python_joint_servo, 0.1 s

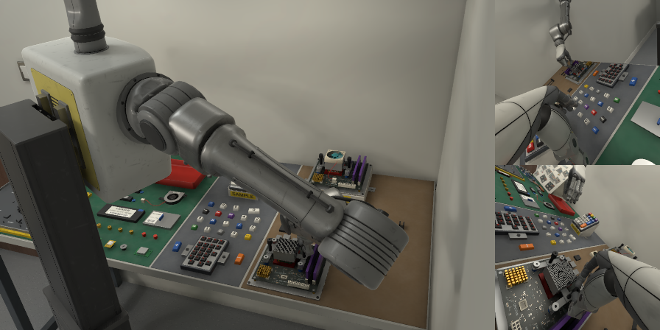R joints 14 74 -65 129 34 -27 12, 386 -261 65, -1 2 -100, 51 86 1, 0, tips 18 39 122, 20 62 124, 7 48 68, -11 47 60. L joints 27 72 -65 139 58 -42 -11, 378 191 133, 0 0 -100, -14 99 0, 104, tips 9 10 133, 25 -112 135, 7 -113 135, -11 -113 131. Torso joints 906. Base. Camera -307 -903 880, 54 67 -51, 75 -66 -7
right.servo_j([0.243, 1.298, -1.136, 2.259, 0.601, -0.480, 0.213])
right.gripper.move(0.000)
right.move_thumb(0.018, 0.039, 0.122)
right.move_index(0.020, 0.062, 0.124)
right.move_middle(0.007, 0.048, 0.068)
right.move_ring(-0.011, 0.047, 0.060)
left.servo_j([0.473, 1.256, -1.129, 2.433, 1.012, -0.727, -0.200])
left.gripper.move(0.104)
left.move_thumb(0.009, 0.010, 0.133)
left.move_index(0.025, -0.112, 0.135)
left.move_middle(0.007, -0.113, 0.135)
left.move_ring(-0.011, -0.113, 0.131)
torso.move(0.906)
base.move(0.000, 0.000, 0.000)

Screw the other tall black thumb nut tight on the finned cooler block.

right.servo_j([-0.076, 1.098, -0.838, 2.295, 0.203, -0.760, 0.632])
right.move_thumb(0.020, 0.054, 0.117)
right.move_index(0.022, 0.049, 0.116)
right.move_ring(-0.011, 0.046, 0.060)
